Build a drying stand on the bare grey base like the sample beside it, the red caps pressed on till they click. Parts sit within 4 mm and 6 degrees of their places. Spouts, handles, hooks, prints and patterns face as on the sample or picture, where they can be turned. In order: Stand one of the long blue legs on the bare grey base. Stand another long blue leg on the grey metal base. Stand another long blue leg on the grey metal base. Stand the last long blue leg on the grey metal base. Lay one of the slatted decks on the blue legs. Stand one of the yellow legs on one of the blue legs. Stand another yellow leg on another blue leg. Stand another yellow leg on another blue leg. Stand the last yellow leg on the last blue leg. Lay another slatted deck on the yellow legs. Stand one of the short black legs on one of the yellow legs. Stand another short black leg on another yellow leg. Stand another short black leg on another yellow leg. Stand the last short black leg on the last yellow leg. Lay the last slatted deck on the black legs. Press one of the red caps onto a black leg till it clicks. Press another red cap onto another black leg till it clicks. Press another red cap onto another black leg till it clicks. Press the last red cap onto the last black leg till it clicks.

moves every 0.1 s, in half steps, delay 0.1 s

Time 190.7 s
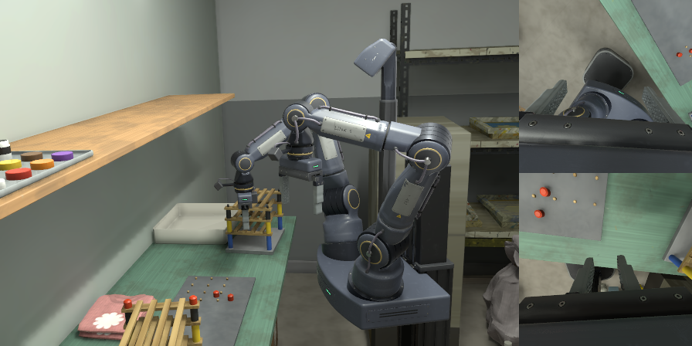C514 R482649660501600500492500600033e546549683 L523598553500600500438500579110e596558532

R470512394
R470512392
R470512394
R469524399
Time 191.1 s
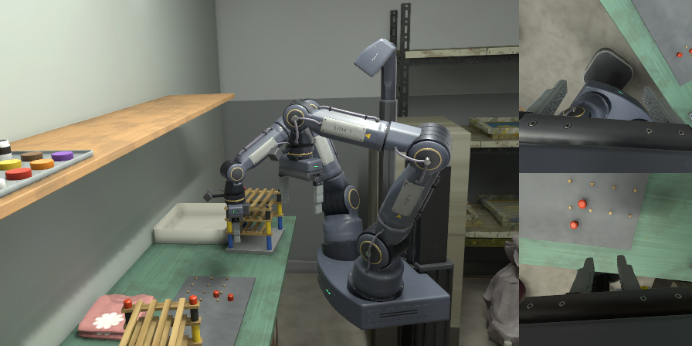C514 R475652638501600500492500600033e536552667 L523598553500600500438500579110e596558532

R473542410
R483570436
R490594466
R497604489
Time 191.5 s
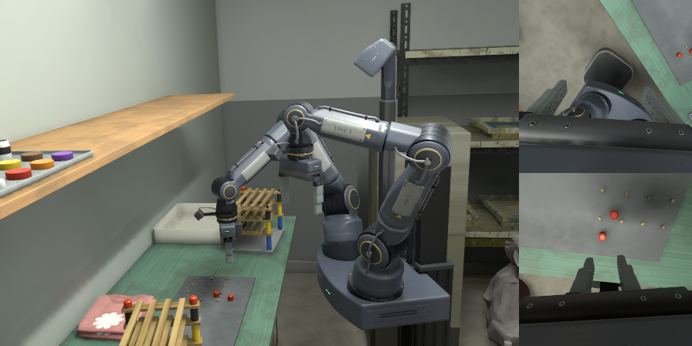C514 R470663621501600500492500600033e527558653 L523598553500600501438500579110e596558532

R500600500
R503576503
R501550502
R501524502
